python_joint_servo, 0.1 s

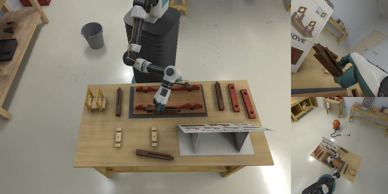R joints 9 50 94 -5 -97 76, 389 -634 142, -6 -29 -95, 13 -95 28, 22, tips 15 27 124, 24 64 126, 7 64 125, -10 41 58, -20 38 54. Torso joints 343. Base. Camera 634 -1102 1156, -31 42 -85, 86 51 -6
arm.servo_j([0.158, 0.864, 1.646, -0.079, -1.686, 1.323])
arm.gripper.move(0.022)
arm.move_thumb(0.015, 0.027, 0.124)
arm.move_index(0.024, 0.064, 0.126)
arm.move_middle(0.007, 0.064, 0.125)
arm.move_ring(-0.010, 0.041, 0.058)
arm.move_little(-0.020, 0.038, 0.054)
torso.move(0.343)
base.move(0.000, 0.000, 0.000)

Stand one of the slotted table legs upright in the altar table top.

arm.servo_j([0.231, 0.776, 1.664, -0.206, -1.740, 1.426])
arm.gripper.move(0.007)
arm.move_thumb(0.019, 0.055, 0.114)
arm.move_index(0.022, 0.049, 0.120)
arm.move_middle(0.006, 0.050, 0.120)
arm.move_ring(-0.010, 0.041, 0.057)
